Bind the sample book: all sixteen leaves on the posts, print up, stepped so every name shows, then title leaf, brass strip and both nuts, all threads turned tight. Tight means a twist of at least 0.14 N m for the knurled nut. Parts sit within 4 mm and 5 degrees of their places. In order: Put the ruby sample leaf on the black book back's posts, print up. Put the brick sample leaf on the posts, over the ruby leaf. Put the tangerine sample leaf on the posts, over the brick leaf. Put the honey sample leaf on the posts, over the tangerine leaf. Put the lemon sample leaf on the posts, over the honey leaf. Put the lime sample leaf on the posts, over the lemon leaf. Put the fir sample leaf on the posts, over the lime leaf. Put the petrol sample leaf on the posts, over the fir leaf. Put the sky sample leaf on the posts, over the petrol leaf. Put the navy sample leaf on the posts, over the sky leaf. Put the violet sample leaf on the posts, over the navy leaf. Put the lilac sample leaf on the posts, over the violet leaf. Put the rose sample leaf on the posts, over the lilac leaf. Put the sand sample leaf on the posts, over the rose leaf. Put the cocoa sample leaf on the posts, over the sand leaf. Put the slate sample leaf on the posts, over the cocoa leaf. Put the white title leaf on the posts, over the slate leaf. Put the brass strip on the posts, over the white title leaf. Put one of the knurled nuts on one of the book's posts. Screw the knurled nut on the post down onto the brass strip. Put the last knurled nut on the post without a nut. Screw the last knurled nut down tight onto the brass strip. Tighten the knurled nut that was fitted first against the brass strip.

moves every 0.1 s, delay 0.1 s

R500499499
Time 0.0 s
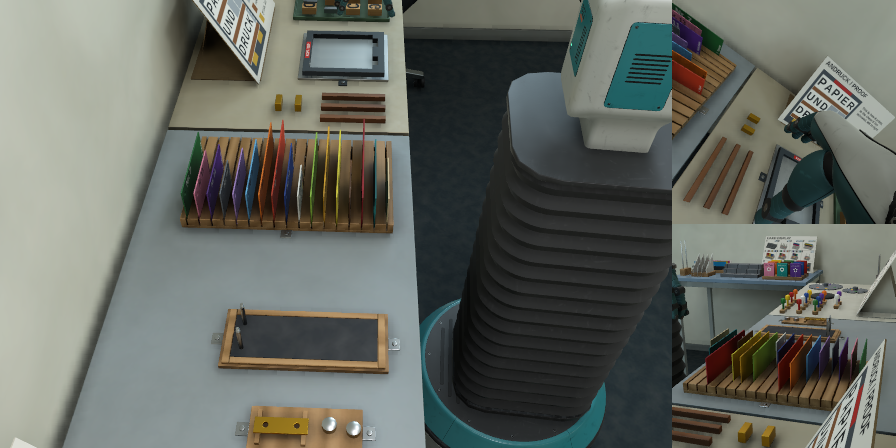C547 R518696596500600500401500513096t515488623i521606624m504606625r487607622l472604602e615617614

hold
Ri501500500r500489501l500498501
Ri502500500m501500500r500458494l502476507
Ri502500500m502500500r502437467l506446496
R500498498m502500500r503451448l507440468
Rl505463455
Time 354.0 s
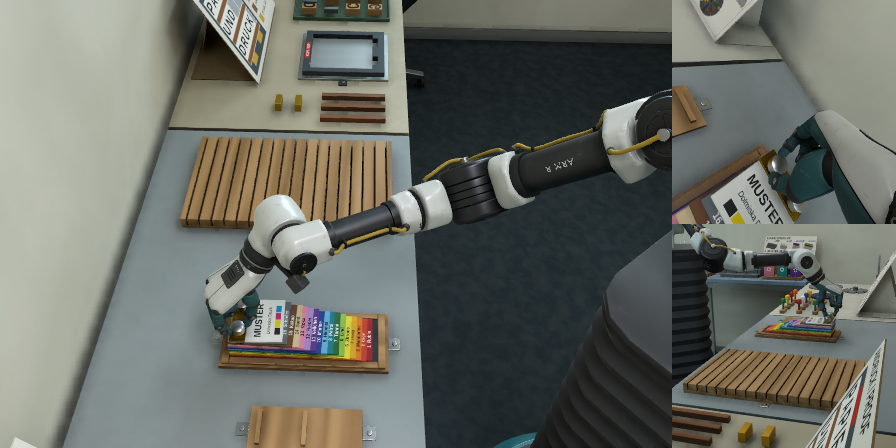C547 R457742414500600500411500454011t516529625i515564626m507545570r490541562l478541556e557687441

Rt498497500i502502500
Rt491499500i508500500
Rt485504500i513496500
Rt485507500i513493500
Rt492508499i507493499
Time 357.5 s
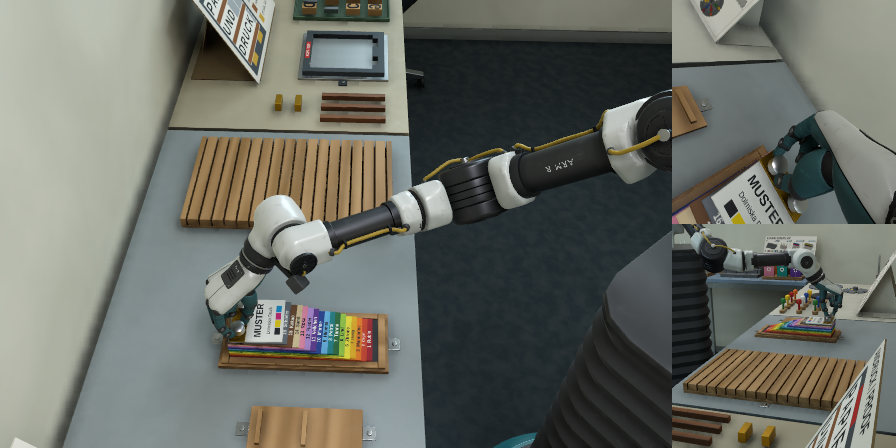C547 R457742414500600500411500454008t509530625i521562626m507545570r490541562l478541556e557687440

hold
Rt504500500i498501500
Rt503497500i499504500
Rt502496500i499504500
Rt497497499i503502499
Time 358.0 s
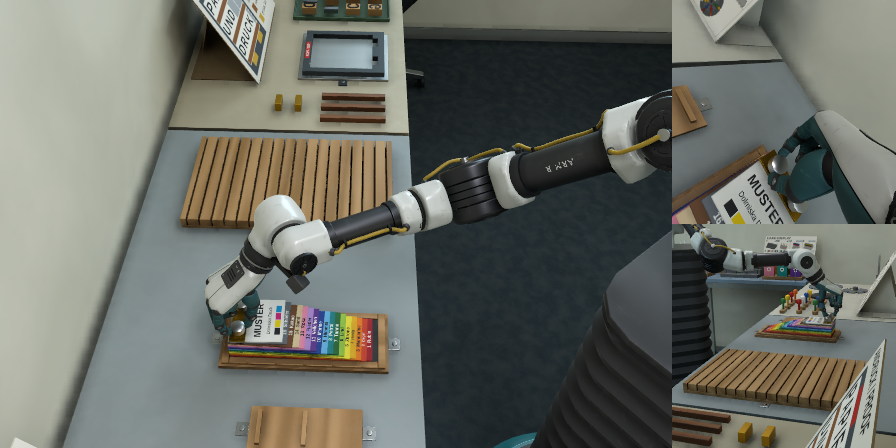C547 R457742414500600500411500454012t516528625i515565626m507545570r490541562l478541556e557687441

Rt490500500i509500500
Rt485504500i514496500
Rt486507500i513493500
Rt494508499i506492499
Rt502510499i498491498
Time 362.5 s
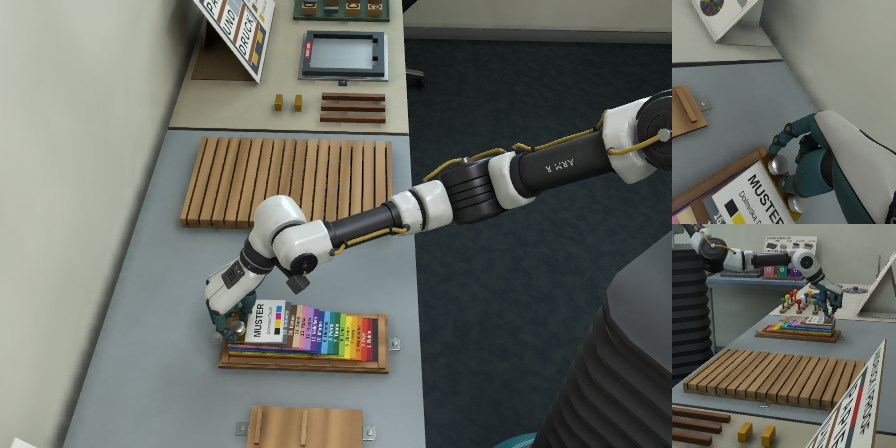C547 R457742414500600500411500454006t500531625i531560626m507545570r490541562l478541556e557687440

Rt509507500
Ri495493498
Rt509505499i495494498
Rt509506498i494494497
Rt510506498i493493497
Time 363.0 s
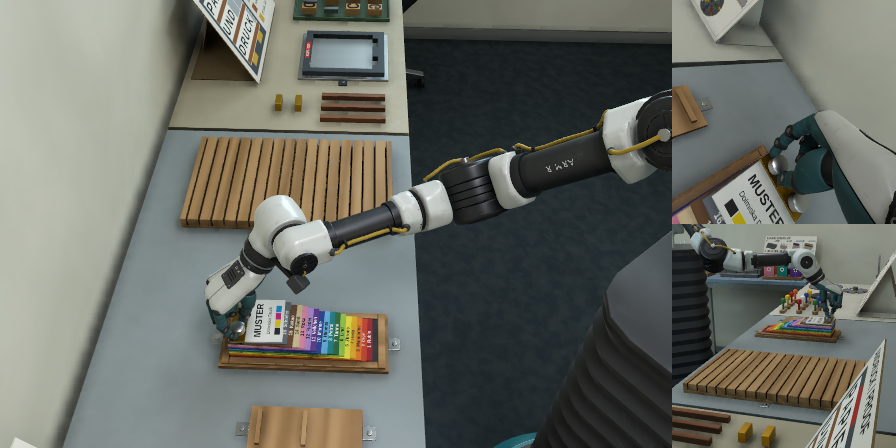C547 R457742414500600500411500454003t504534625i527559626m507545570r490541562l478541556e557687440

Rt510507498i493493497
Rt510508497i494492497
Rt510510497i496491497
hold
Rt504500500i498501500
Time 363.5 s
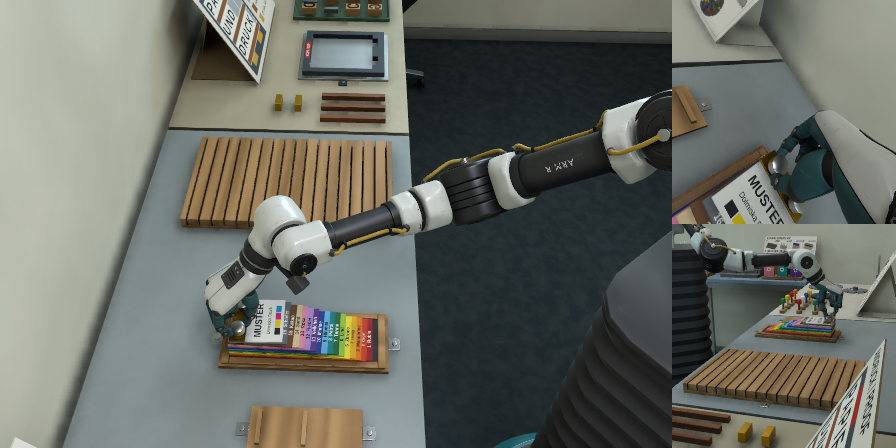C547 R457742414500600500411500454009t513529625i517562626m507545570r490541562l478541556e557687440

Rt502497500i498503500
Rt502496500i499505500
Rt498497500i502503500
Rt491499500i508501500
Rt486504500i513496500
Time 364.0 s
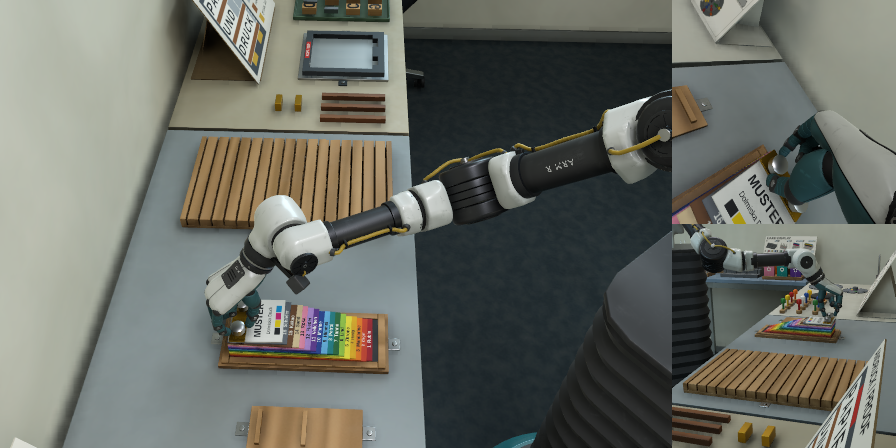C547 R457742414500600500411500454015t517525625i516567626m507545570r490541562l478541556e557687440

Rt485507500i513493500
Rt492508499i507492499
Rt501509499i500492499
Rt507510499i495490498
Rt508509499i494490498
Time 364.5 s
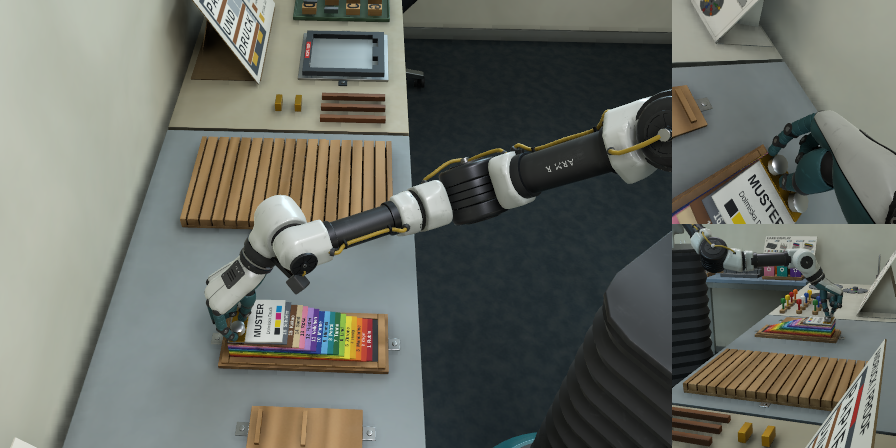C547 R457742414500600500411500454003t501534625i530559625m507545570r490541562l478541556e557687440

Rt508506500i495493498
Rt509505499
Rt510505499i495494497
Rt511506498i494494496
Rt511507498i493493497
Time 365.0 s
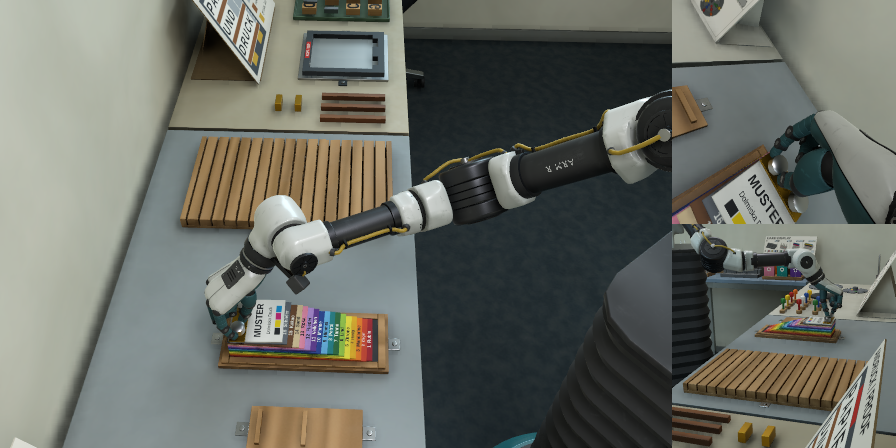C547 R457742414500600500411500454004t504533625i527559626m507545570r490541562l478541556e557687440

Rt511508498i494492497
Rt510509497i495491497
Rt509510497i496490497
Ri498490497
Rt503499500i498502500
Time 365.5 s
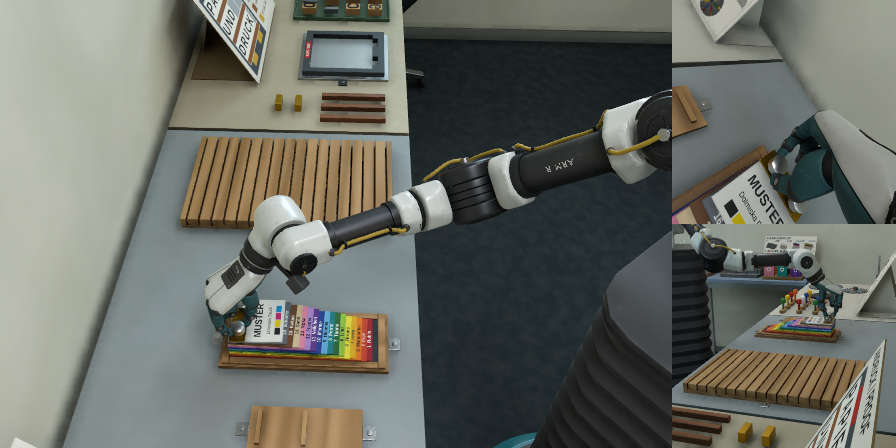C547 R457742414500600500411500454010t514529625i516563626m507545570r490541562l478541556e557687440

Rt502496500i499504500
Rt500496500i500504500
Rt494498500i505502500
Rt488502500i512498500
Rt485506500i514494500
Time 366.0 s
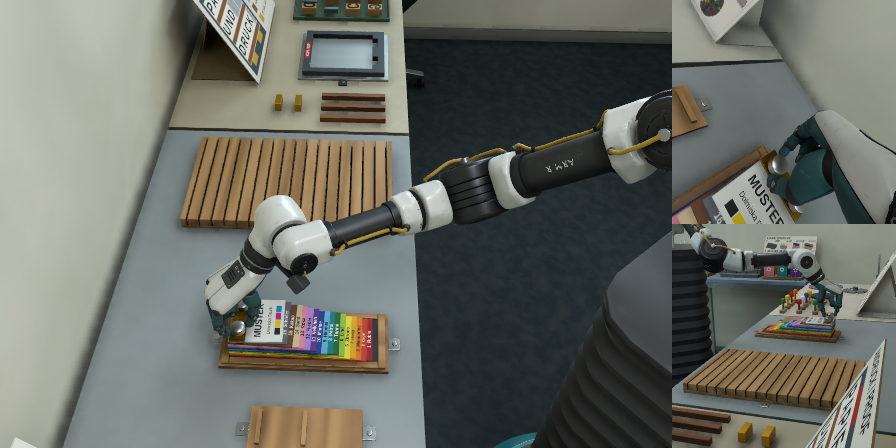C547 R457742414500600500411500454016t515525625i516567626m507545570r490541562l478541556e557687440

Rt489508499i510493499
Rt497508499i503492499
Rt505510499i497491498
Rt508510499i494490497
Rt509506500i495492498
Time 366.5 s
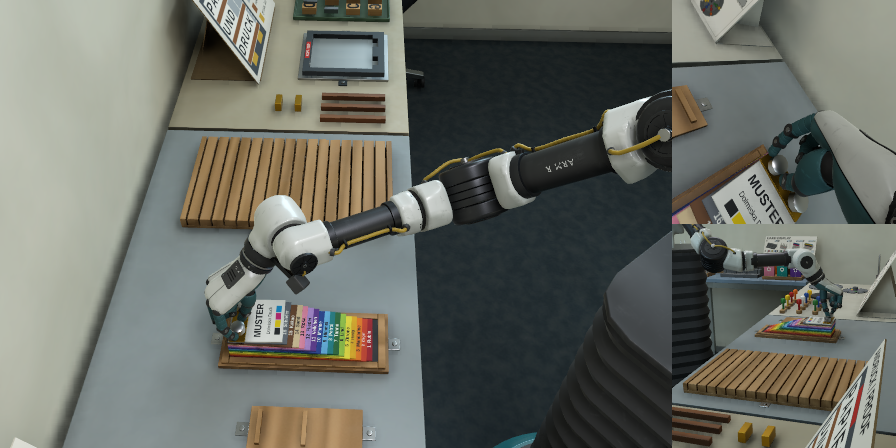C547 R457742414500600500411500454002t501534624i530558625m507545570r490541562l478541556e557687440

Ri495493498
Rt509505499
Rt510506499i494493497
Rt511506498i493493497
Rt512507498i493493497
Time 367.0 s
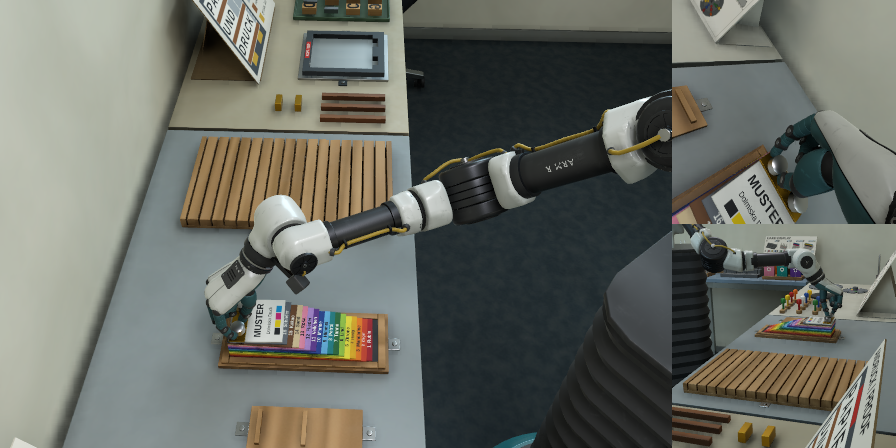C547 R457742414500600500411500454004t504533625i526560626m507545570r490541562l478541556e557687440

Rt511508498i494492497
Rt511510497i496490497
hold
Rt505500499i498500499
Rt503497500i499503500
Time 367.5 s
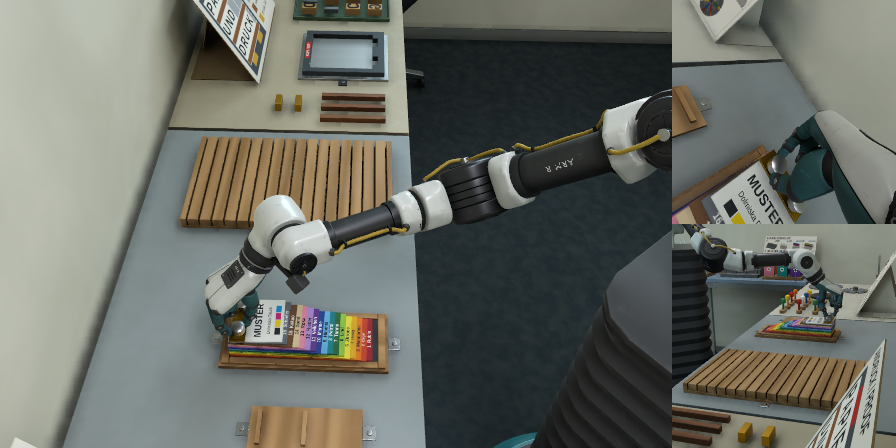C547 R457742414500600500411500454010t515529625i516564626m507545570r490541562l478541556e557687440

Rt501496500i499503500
Rt497497500i503502500
Rt489500500i509499500
Rt485505500i514496500
Rt486507500i513493500
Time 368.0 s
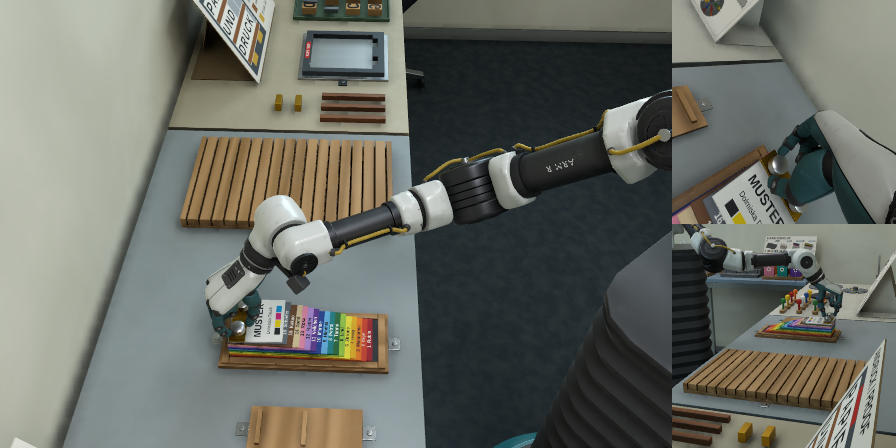C547 R457742414500600500411500454016t512525625i519567626m507545570r490541562l478541556e557687440

Rt494508500i506493499
Rt502509499i498491498
Rt508511499i494490497
Rt510507500
Ri496493498
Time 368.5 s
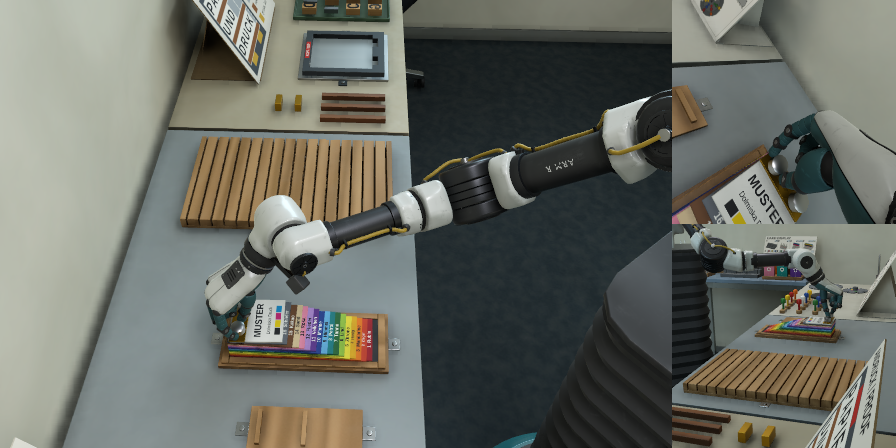C547 R457742414500600500411500454001t502535625i529558625m507545570r490541562l478541556e557687440

R501498500t509506499i495493498
Rt509506498i494493497
Rt510506498i494493497
Rt511507498i494493497
Rt511508498i494492497
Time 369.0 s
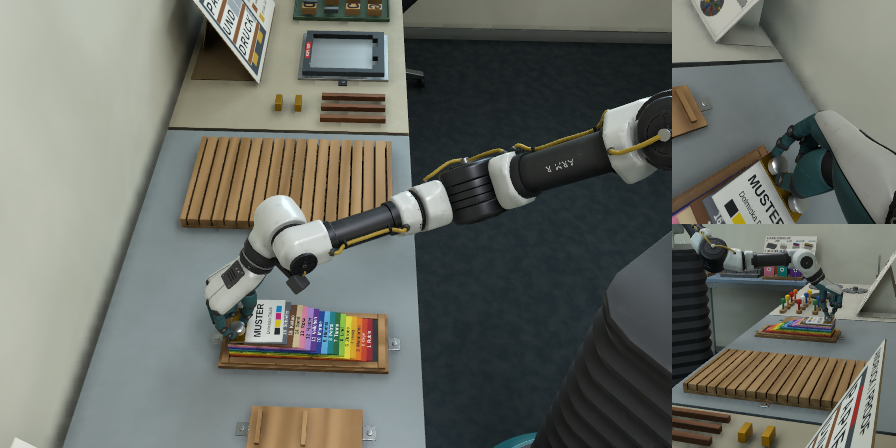C547 R457742414500600500411500454006t506532625i524560626m507545570r490541562l478541556e557687440

Rt510509497i495491497
Rt508510497i496491497
Rt504500499i497500499
Rt502498500i498503500
Rt501496500i499504500
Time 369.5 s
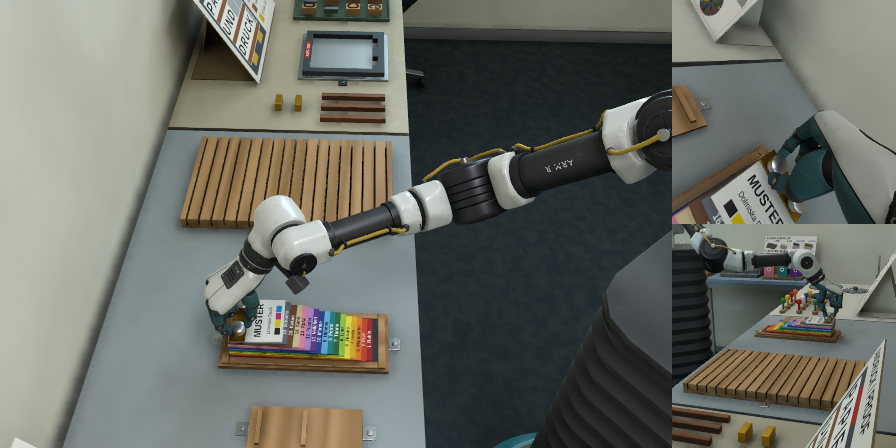C547 R457742414500600500411500454010t516529625i515563626m507545570r490541562l478541556e557687440

Rt499497500i501503500
Rt493499500i507501500
Rt486503500i512497500
Rt485507500i514494500
Rt490508499i509493499
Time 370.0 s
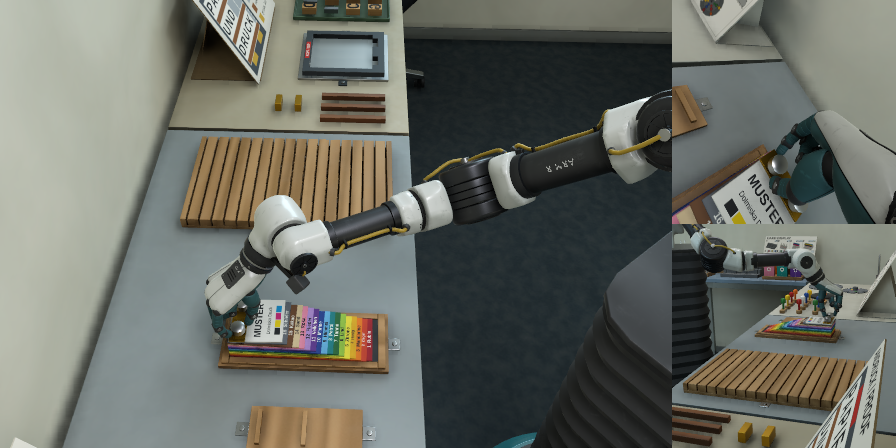C547 R457742414500600500411500454015t509526625i522566626m507545570r490541562l478541556e557687440

Rt499509499i502492499
Rt506510499i496490498
Rt509510499i494490498
Rt509506500i495493498
Rt509505500i495493498
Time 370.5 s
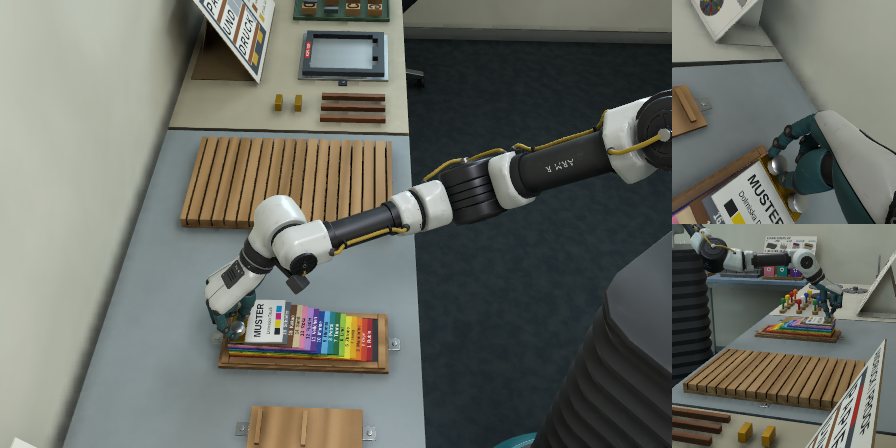C547 R457742414500600500411500454001t502535624i529557626m507545570r490541562l478541556e557687440

Rt509505499i494493497
Rt510505499i494494497
Rt511506498i493493497
Rt511507498i493493497
Rt511509497i494492497
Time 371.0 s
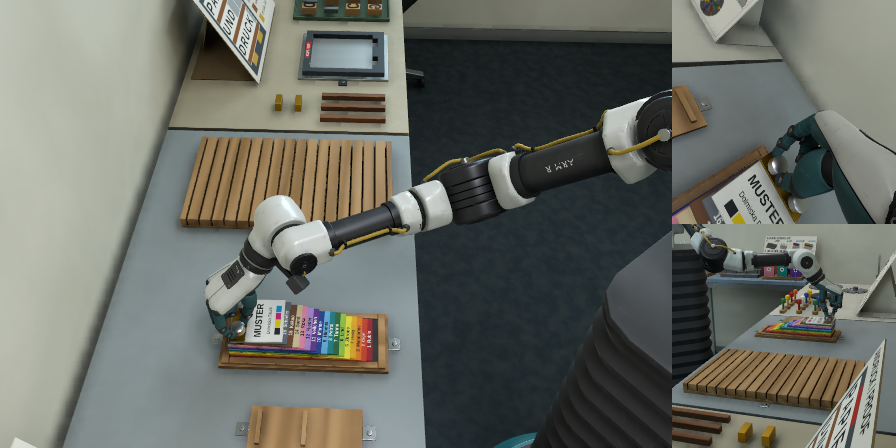C547 R457742414500600500411500454007t507531625i523561626m507545570r490541562l478541556e557687440

Rt509510497
Rt508511497i499490497
Rt503499500i498501500
Rt502496500i498504500
hold
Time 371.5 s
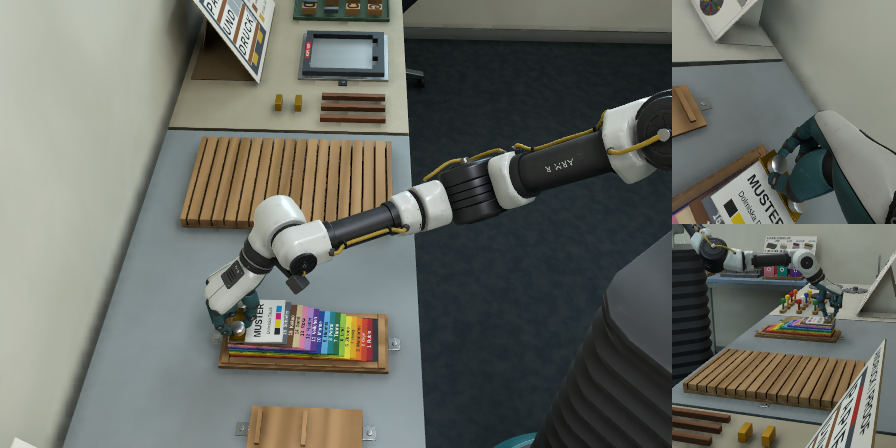C547 R457742414500600500411500454010t516529625i516563626m507545570r490541562l478541556e557687440

Rt495498499i504502499
Rt489501500i511499500
Rt485505500i514495500
Rt487507500i512494500
Rt495508499i504493499
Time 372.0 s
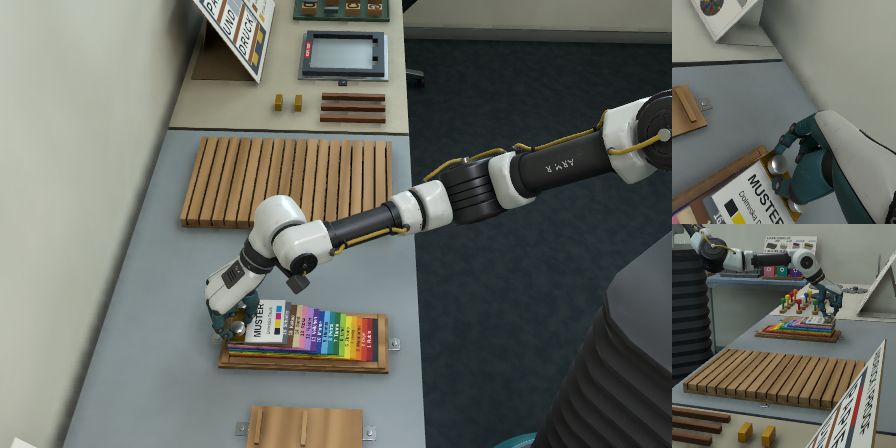C547 R457742414500600500411500454013t506527625i525565626m507545570r490541562l478541556e557687440

Rt504510499i498491498
Rt508511499i494489498
Rt509506500i495492498
Ri495493498
Rt509505499i495493497
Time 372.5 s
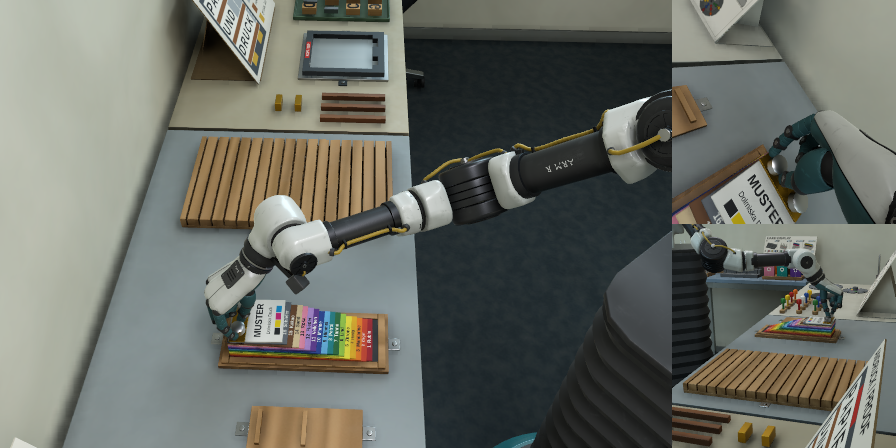C547 R457742414500600500411500454001t502535625i528558626m507545570r490541562l478541556e557687440

Rt510505499i494493497
Rt511506498i494493497
Rt512507498i494493497
Rt512508498i494492497
Ri495491497
